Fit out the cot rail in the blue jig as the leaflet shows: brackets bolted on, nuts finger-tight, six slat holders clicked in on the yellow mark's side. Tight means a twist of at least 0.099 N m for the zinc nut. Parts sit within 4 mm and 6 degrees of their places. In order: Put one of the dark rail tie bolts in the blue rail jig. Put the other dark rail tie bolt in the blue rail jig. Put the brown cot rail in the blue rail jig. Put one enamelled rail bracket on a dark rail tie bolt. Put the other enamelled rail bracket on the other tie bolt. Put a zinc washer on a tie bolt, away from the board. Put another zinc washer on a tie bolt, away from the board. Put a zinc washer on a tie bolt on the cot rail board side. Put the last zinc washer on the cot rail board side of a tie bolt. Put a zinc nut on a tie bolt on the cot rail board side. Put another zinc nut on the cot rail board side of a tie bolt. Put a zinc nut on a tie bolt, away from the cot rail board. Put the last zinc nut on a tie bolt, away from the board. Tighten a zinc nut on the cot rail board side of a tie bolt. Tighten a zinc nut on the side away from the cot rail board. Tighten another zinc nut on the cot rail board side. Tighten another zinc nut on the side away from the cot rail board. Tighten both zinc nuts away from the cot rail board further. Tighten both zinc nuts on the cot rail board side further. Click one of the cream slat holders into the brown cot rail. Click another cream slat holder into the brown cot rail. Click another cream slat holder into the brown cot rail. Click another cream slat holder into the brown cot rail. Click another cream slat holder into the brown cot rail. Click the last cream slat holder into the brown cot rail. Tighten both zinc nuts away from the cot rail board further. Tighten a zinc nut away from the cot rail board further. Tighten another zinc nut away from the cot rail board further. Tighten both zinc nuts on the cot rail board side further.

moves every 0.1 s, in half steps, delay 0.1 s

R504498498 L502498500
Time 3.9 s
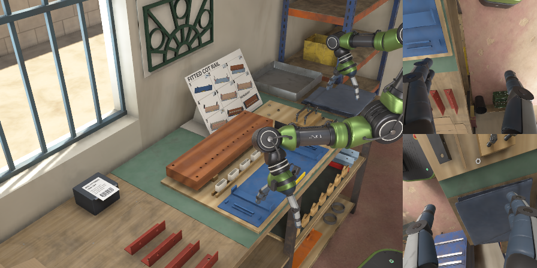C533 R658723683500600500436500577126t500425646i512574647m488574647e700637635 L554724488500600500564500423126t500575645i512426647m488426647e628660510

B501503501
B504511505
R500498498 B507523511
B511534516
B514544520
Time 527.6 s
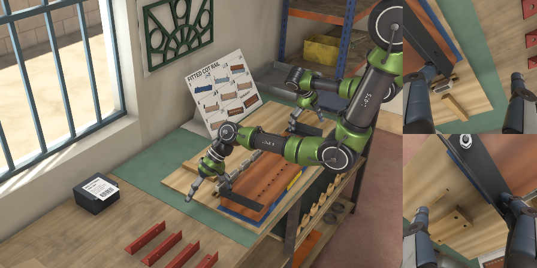C533 R606737636499600500406499466126t500414640i512561646m488563649e654663575 L504737524500600500406500465126t500586640i512449648m488429647e590664482

Ri500495500m500525489
R493498493i500496500m500525489
R494490497500494498500i500500499m500513494 L497492492500496502500
R498482504500486498500i500504498m500495503 L499484488500486502500
R494476515500466500500i500509498m500488507 L506476479500468502500
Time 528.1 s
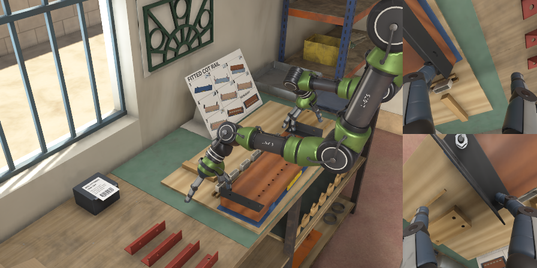C533 R605737636499600499406499465126t500414640i512553647m488589639e653663575 L504737524501600500406501465126t500586640i512448648m488429647e590664482

R489476525502448500500i500506499m500487507 L514472469500448502500
R481480530502432500500i500502501 L520478462500432500500
R474486531502424500500i500498501 L525484461500424500500
R473492527500424500500 L526490465500426500500
R473496523502432500500m500499500 L528494469498434500500
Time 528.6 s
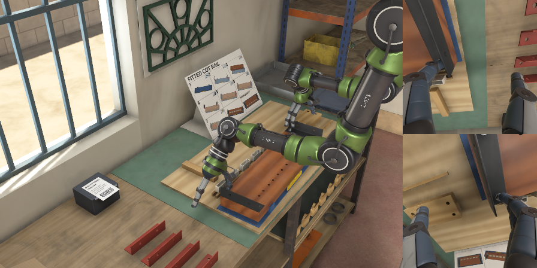C533 R602733641500600499425499433126t500414640i512559646m488577646e654663575 L507733519500600501426500433126t500586640i512451649m488429647e591665482

R482498514502454500500 L520498480498454500500
L512498487
hold
hold
hold
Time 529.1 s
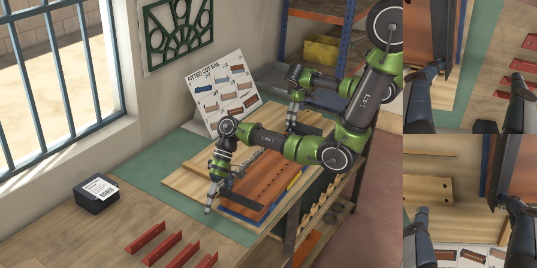C533 R598732644500600500450500413126t500414640i512558646m488576646e655663574 L510732516499600500450500413126t500586640i512453649m488429647e590665482

Ri500507501
Ri500504502
Ri500505501
Ri500506500
Ri500508499
R500498498i500508499
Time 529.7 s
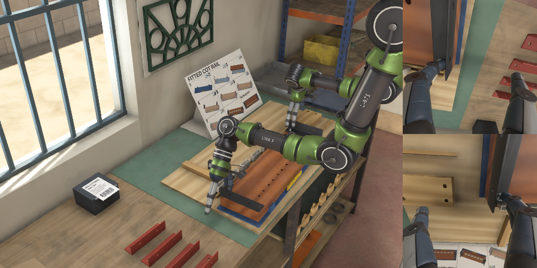C533 R598732644500600500450500414126t500414640i512564648m488576646e655663574 L510732516499600500450500413126t500586640i512453649m488429647e590664482

Ri500508499
hold
hold
hold
Li500494502m500508501
hold
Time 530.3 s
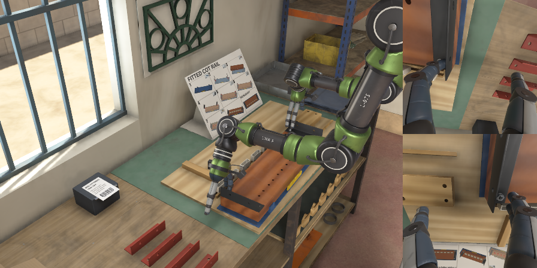C533 R598732644500600500450500414126t500414640i512575646m488576646e655663574 L510732516499600500450500413126t500586640i512453649m488429647e590664482

Li500493501m500508500
Li500488499m500508500
Li500485498m500508500
Li500485497m500507499
Li500486496
